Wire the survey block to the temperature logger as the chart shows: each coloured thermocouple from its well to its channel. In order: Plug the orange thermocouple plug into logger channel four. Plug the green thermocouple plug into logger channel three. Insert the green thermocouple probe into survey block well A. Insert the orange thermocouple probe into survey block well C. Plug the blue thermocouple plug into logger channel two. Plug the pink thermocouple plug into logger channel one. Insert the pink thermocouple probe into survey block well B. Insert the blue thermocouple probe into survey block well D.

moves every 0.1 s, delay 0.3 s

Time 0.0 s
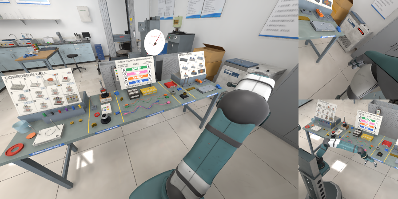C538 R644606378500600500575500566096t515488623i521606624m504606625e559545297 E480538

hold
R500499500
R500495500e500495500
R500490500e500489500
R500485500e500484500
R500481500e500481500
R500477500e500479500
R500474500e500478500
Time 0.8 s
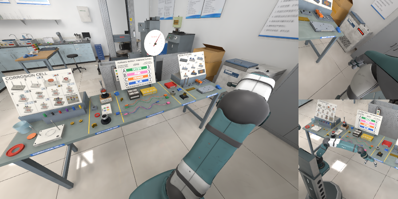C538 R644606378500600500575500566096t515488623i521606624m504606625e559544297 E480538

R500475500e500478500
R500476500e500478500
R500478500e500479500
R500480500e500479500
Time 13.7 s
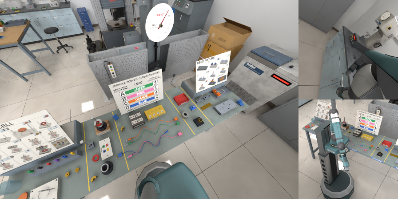C555 R660626175502599487599497489020t515522624i515569625m506544573e556531202 E565555

R501520564498482500500
R497520564498481500500
R494520565498481499500
R490520564498482499500
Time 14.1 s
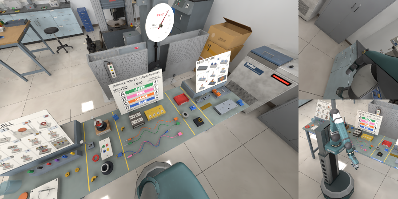C555 R660634200506599484599497516024t515519624i515574625m506544574e558531204 E565555

R485520563499482499500
R480521561498481499500
R475521559498481499500
R470520557499481498500
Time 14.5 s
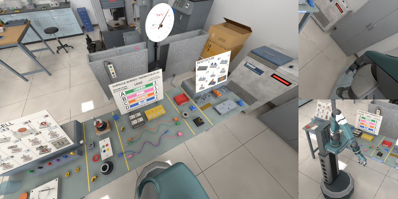C555 R657643225511598482591497542024t515519624i515574625m506544574e562532208 E565555

R465519555499481498500
R461519552499481499500
R459519550499481499500
R457518549499481499500
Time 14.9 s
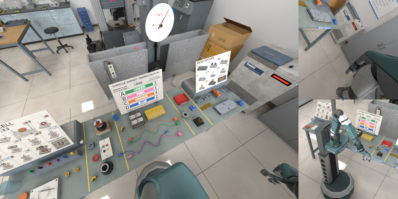C555 R645652248519597483575497566024t515519624i515574625m506544574e564533213 E565555

R456518548499480499500
R456519547499480498500
R456519548500480498500
R455519548500480498500
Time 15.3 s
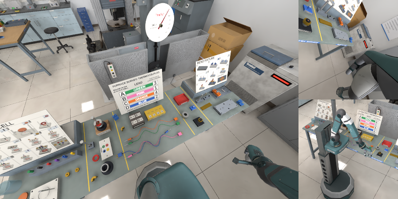C555 R628659267526596486553498585024t515519624i515574625m506544574e565534220 E565555

R455518547499480498500
R455518547499480498500
R455518548500481498500
R454519547500482499500
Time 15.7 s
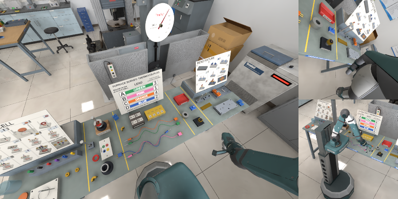C555 R610667286533594493526498597024t515519624i515574625m506544574e566537232 E565555

R454519546500482498500
R455519546500482498500
R455518546501483498500
R454518546501484498500
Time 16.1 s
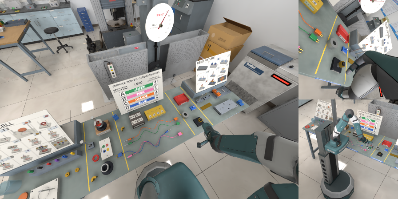C555 R593675306537593501498499600024t515519624i515574625m506544574e564543246 E565555

R454518545501485498500
R456519544501486498500
R458519542501487498500
R465521535501489498500
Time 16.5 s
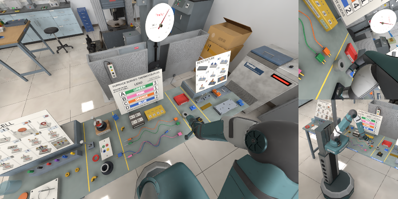C555 R575683325539592510474500597024t515519624i515574625m506544574e558552260 E565555

R473523526501492499500
R484522514
R493519505
R498511501
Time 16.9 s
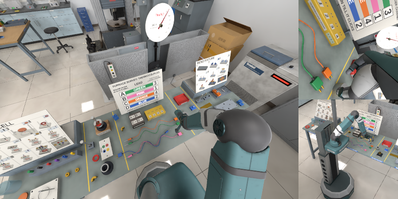C555 R561692340539590517459500591024t515519624i515574625m506544574e552562271 E565555

hold
hold
hold
R498509502499501501500t500505500i500495500
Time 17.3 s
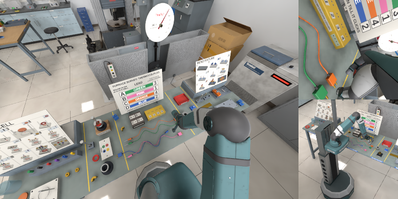C555 R559697341539590518459500591024t515519624i515574625m506544574e551566274 E565555

R497518503499502502500
R498523503499502502500
R498523502499502502500t500505499i500495499
R499519501t500499500i500499500
R499513500t500499500
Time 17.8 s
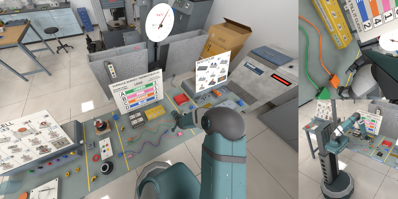C555 R559702342537591516460500592019t515523624i516570626m506544574e551571277 E565555

R500507500
hold
Ri500503500
Rt500500501
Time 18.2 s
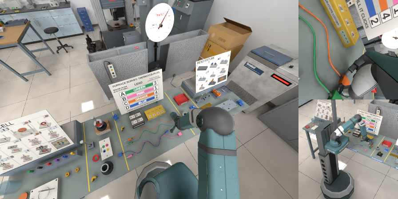C555 R558709342536592515461500592016t515524624i515567625m506544574e551576280 E565555

Ri499503501
R500501500i499502501
R500500500t500505499i500495499m500500499
R500500500t501508498i501492498m500500497
Rt501505499i501494499
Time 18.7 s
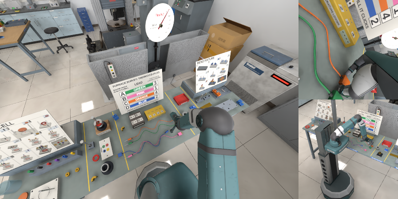C555 R558709343536592515461500592016t515525625i515569626m506544574e552576280 E565555

Rt500499500i500500501m500500497
Rt500497501i500502501
Rt500499500i500501500
Rt500506499i500495499
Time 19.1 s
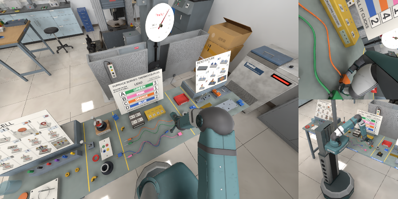C555 R558709342536592515461500592011t515528624i516565625m506544571e551576280 E565555

Rt501508498i501493498m500500497
Rt501506499
Rm500500497
Rt500505499i500495499m500500497
hold
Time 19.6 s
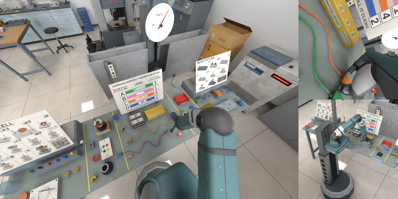C555 R558709342536592515461500592010t515529624i516564625m506544568e551576280 E565555

R500498500t500506499m500501498
R500491500
R500483500
R499473499
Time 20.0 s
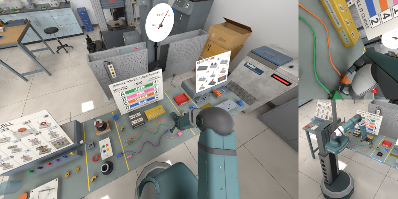C555 R558709342536592515461500592010t515529624i515564625m507544565e551576280 E565555

R499463499
R496452498500499500500
R493445497t500508498i501492498m500500499
R492440496500498500500t500507498i501493498
